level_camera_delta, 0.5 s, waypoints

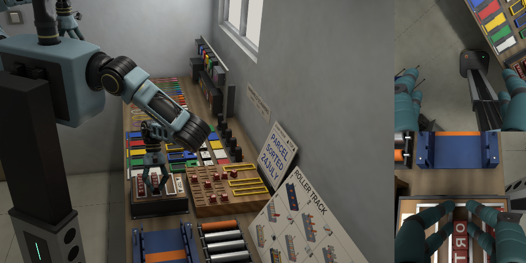R -139 864 1110, 8 89 -45, -98 0 -18, 14, tips 19 -15 131, 19 15 131, -19 16 131, -19 -16 131. L -511 447 1473, 0 100 0, 91 0 -42, 112, tips 19 66 131, 19 -66 131, -19 -66 131, -19 66 131. Base. Camera 911, 1 49 87, 100 -2 0

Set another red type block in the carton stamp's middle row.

R500500499500500500516t500492500i500508500m500501498r500498498 L500500500
